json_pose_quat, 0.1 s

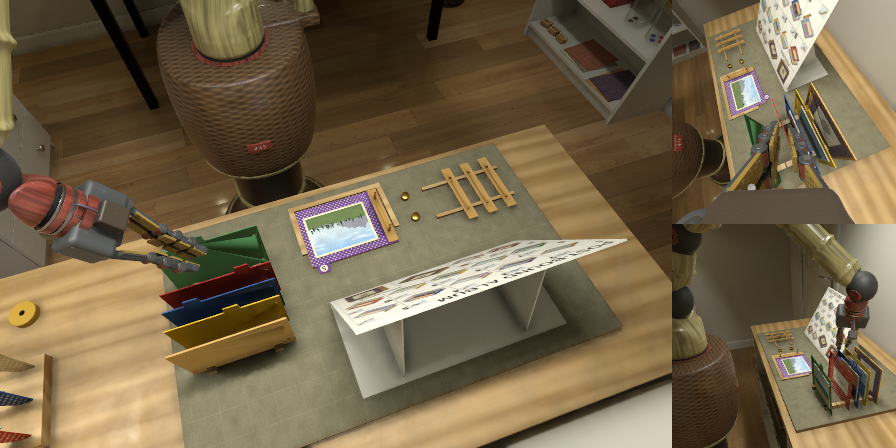R 586 -150 249, 8 53 -85, 95 -30 -10, 14. Base. Camera 943 12 831, -51 11 -85, 28 96 -4
{"arm": {"position": [0.586, -0.150, 0.249], "rotation": [0.200, -0.781, -0.559, -0.193], "gripper": 0.014}, "base": [0.000, 0.000, 0.000]}

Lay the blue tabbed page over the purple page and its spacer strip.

{"arm": {"position": [0.604, -0.199, 0.237], "rotation": [0.220, -0.726, -0.615, -0.216]}}
